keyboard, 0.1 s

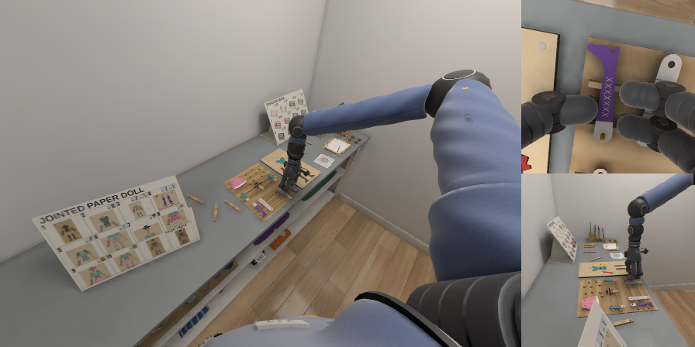R 157 706 628, 1 100 0, -64 0 -77, 16, tips 0 -20 159, 15 18 160, -15 19 160. Base. Camera 729, 0 69 72, 100 0 0

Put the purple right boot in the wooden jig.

> f2
